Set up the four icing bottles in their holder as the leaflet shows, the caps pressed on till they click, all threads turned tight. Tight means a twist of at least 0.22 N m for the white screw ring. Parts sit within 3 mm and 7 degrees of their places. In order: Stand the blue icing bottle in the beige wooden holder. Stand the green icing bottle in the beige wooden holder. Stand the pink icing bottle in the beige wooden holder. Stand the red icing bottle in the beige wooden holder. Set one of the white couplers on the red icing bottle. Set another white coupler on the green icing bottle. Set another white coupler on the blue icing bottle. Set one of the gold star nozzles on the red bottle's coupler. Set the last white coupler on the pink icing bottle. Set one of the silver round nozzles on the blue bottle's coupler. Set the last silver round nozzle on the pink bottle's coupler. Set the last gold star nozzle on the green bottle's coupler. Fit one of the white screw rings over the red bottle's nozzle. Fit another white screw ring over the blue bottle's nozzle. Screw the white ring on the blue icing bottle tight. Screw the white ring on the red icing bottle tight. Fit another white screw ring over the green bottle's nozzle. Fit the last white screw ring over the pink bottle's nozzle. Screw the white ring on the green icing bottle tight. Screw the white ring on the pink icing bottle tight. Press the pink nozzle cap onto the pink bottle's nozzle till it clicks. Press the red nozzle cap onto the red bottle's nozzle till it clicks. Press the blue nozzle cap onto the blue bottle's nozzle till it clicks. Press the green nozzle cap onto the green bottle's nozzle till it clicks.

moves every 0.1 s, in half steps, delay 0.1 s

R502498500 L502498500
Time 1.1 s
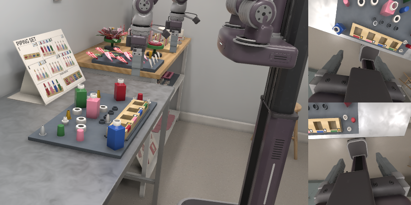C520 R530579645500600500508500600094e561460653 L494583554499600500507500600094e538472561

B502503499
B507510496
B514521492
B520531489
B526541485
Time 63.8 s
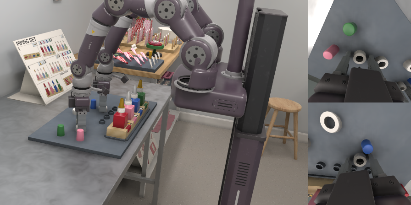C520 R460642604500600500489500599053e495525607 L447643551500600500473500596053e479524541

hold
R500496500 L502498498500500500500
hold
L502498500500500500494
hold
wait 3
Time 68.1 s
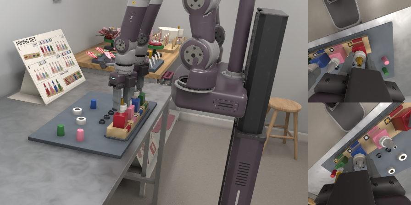C520 R493618592500600500434500425036e521497600 L483617550500600500435500424037e506496539

R502498500502504500500 L502500500500506500500
R502498500502532500500 L502500500500534500500
R502498500500566500500 L502500500500566500500
R502498500500592500500 L502500500500590500500
R502498500500606500500 L502500500500606500500
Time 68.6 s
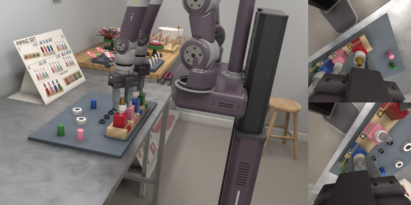C520 R493618592500600500414500450036e521497600 L483617550500600500414500449037e506496539

R504498500500612500500 L502502500500612500500
R504498500500612500500 L502502500500612500500
R504498500500612498500 L502502498500614500500
R504498500500614498500 L502502498500616500500
R504498500500614498500 L502502500500614500500
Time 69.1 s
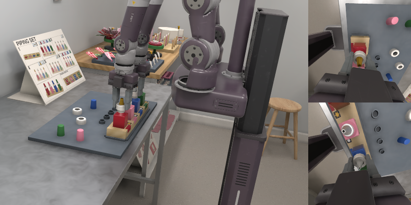C520 R492618592499600500412499547036e521497600 L483618550500600500412500547037e506496539

R504498498500616498500 L502502500500614500500
R504498498498614498500 L500502500500614500500
R504498498498612500500 L500502500500614498500
R502498500498614500500 L502502500500614500500
R502498500498614498500 L502502500502614500500
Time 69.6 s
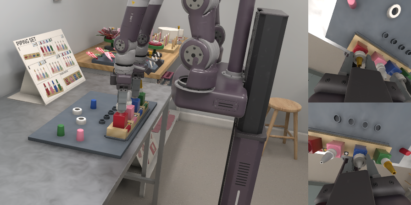C520 R493618592499600501495499600036e521497599 L483618550500600500495500600037e506496539

R502498500498616498500 L502502500502614500500
R502498498500614500500 L500502500500614500500
R504498498500614500500 L502502500500614500500
R504498498500614500500 L502502500500614500500
R502498500498614500500 L502502500500614500500
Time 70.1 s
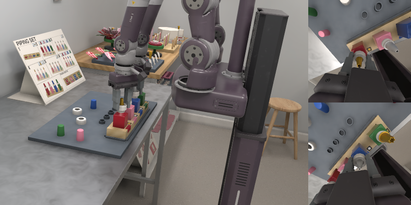C520 R493618592499600501584500554036e521498599 L483618550499600500584500555037e506496539

R502498500498614500500 L502502500500614498500
R502498500500614500500 L502502500500614498500
R502498498500614500500 L502502500500614500500
R504498498500614500500 L502502500502614500500
R504498500500610500500 L502502500500612500500
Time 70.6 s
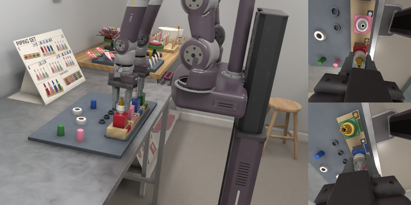C520 R493618592500600501589500455036e520498599 L483618550500600500590500456037e506496539

R502498500500588500500 L504502500500590500500
R502498500500566500510 L504502500500564500510
R504498498500538500500 L502502498500536498509
R504498498498510500500 L502500500500512500500
R502498500500470500500 L502498500500472500500
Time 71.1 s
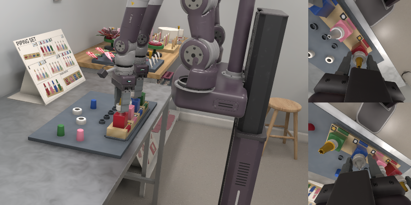C520 R493618591500600500548500412046e521498599 L483618550500600500548500412046e505496540

R502498500500436500500 L502498500500436500500
R502498500500408500500 L502498500500408500500e504502498
R502500500500394500500e496500500 L502498500500394500500
R502498500500390500500 L502498500498388500500e502502500
R500498500500388500500 L502498500498388500500
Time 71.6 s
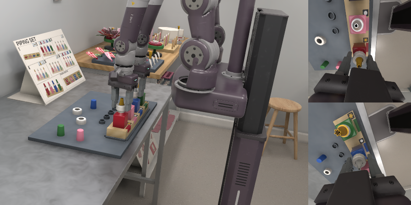C520 R493618591500600500593500464046e521498600 L483618550500600500593500464046e505496539

R502500500500386498500 L502500500498386500500
R502498500500386498500 L502498500500386502500
R502500500500388500500 L502498500500388502500
R502498500500388500500 L502498500500388500500
R502498500500388500500 L502498500500388500500
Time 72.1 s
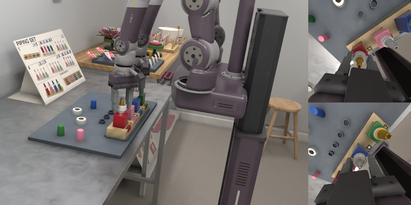C520 R493618592500600500579500562046e521498600 L483618550500600500578500562046e506496539

R502498500500388500500 L502498500500388500500
R502500500500386500500 L502498500500386500500
R502500500500388500500 L502500500500388500500
R502498500500386498500 L502500500498388500500
R502498500500388498500 L502498500498388500500
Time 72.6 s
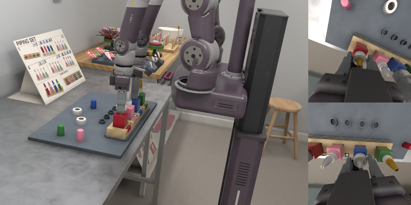C520 R493618591500600500488500599046e521498599 L483618550500600500487500599046e506496539

R502498500500388500500 L502498500500386500500
R502498500500386500500 L502498500500386502500
R502498500500386500500 L504498500500386502500
R502500500500386500500 L504498500500386500500
R502500500500388500500 L502500500500388500500
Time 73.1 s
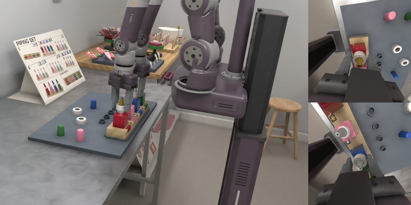C520 R493618591500600500409500541046e520498599 L483618550500600500408500540046e506496540

R502498500500386500500 L502500500500386500500
R502498500500386500500 L502498500500386500500
R502498500500392500500 L502498500498392500500
R502498500500410500500 L502498500498410500500
R502498500500436500485 L502498500500436502486
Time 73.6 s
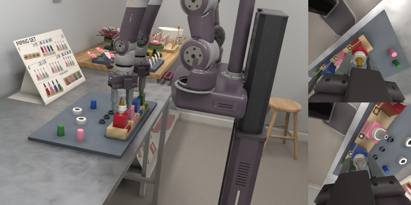C520 R493618591500600500416500445046e520498599 L483618550500600500417500445046e505496540

R502500500500462500500 L502498500500462502500
R504500500500484500500 L502498500500486500500
L502498500500496500500
R502500500500500500494
L502498500500500500494
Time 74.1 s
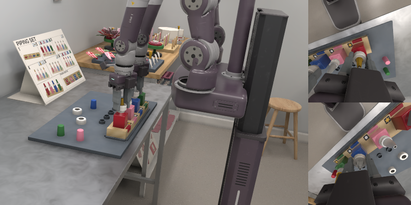C520 R493618592500600500432500426037e520498599 L483618550500600500433500426037e505496540

hold
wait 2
R502500500500534500500 L502498500500534500500
R502500500500568500500 L502500500500570500500
R502500500500594500500 L502500500500594500500
R502500500500606500500 L502500500500604500500
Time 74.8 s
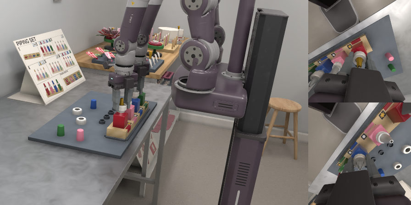C520 R493618592500600500417500445037e520498600 L483618550500600500417500445037e505496540

R502500500500612500500 L502500500502612500500
R502500500500614500500 L502500500502614500500
R504500500500612500500 L502500500500612500500
R504500500500612500500 L502500500500612500500
R504500500500612500500 L502500500500612498500
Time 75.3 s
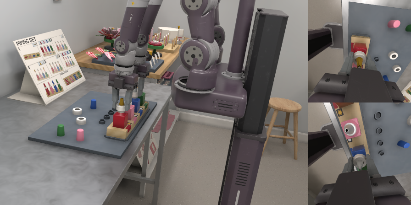C520 R492618592500600500408500540037e520498600 L483618550500600500408500539037e505496540

R504500500500612498500 L502500500500612498500
R504500500500612498500 L502500500502612500500
R504500500500614498500 L502500498502614500500
R504500498500614500500 L502500500500614500500
R504500498500614500500 L502500500500612500500
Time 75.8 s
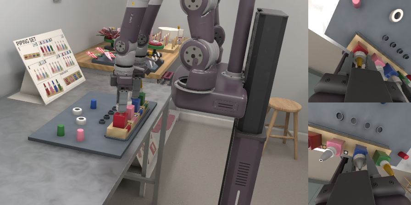C520 R492618592500600500486500599037e520498600 L483618550499600500486499599037e505496539

R504500500500612500500 L502500500500612498500
R502500500500612500500 L502500498500612498500
R502500500500612500500 L502500500500612500500
R502500498500612500500 L504500500500612500500
R502500498500612500500 L502500500500612500500
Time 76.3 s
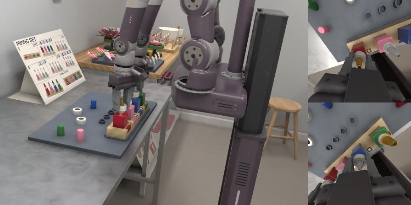C520 R493618592500600500578500563037e520498600 L483619550500600500577500563037e505496540

R502502498500614500500 L502500498500614500500
R504502500500612500500 L502500498500612498500
R504502500500612500500e496502500 L502500498500612498500e504504496
R504500498500612500500 L502500498500612500500
R504500498500608500500 L504500498500610500500
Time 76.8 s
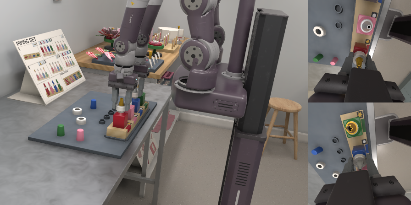C520 R493618592500600500594500466037e520498600 L483619550500600500594500467037e505497540

R502500498500588498500 L502500498500590500500
R502500500500564498510 L502500498500564500510
R502500498500538500509 L502500498500536500509
R502500498500512500500 L502500500500510500500
R502498500500472500500 L502498500500472500500
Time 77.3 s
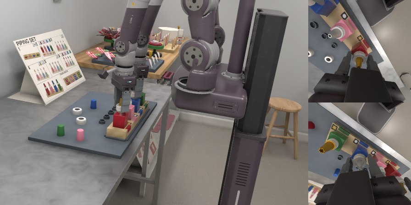C520 R493619592500600501550501413046e520498599 L483619550500600500550500413047e506497539

R502498500498434500500 L502498500498436500500
R502498500498406500500 L502498500498408500500
R502500500500394500500 L502498500500394500500
R502500500500390500500 L502498500500388500500
R502498500500388500500 L502500500500386500500
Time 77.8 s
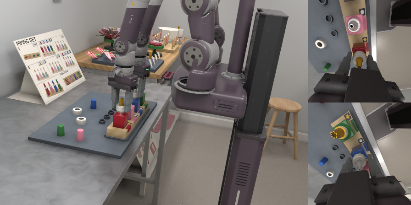C520 R493619592500600500590500457046e520498599 L483619550500600500590500457046e506497539

R502498500500386500500 L502500500498386500500
R502498500500386500500 L502498500498386500500
R502500500500386500500 L502498500500386500500
R502498500500388500500 L502498500500388500500
R502498500500388500500 L502500500498388500500
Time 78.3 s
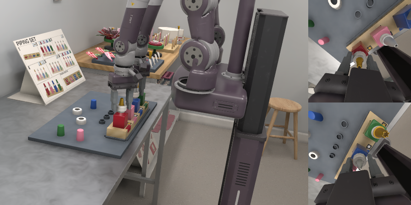C520 R493619592500600500584500555046e520498599 L483619550500600500583500556046e505497539

R502498500500388500500 L504500500498388500500
R502500500500386500500 L502498500500386502500
R502500500500386498500 L502498500500386502500
R502498500500388498500 L502498500500388500500
R502498500500388500500 L502498500500390500500
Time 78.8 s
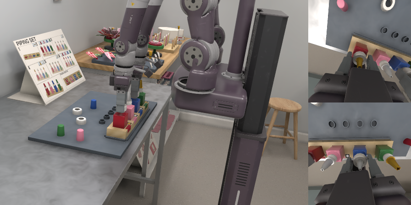C520 R493619592500600500495500600046e520498599 L483619550500600500495500600046e505497540

R502498500500386500500 L502498500500386500500
R502498500500388500500 L502498500500388500500
R502498500500388500500 L502498500498388500500
R502500500500386500500 L502498500498386500500
R502500500500386500500 L502498500500386502500
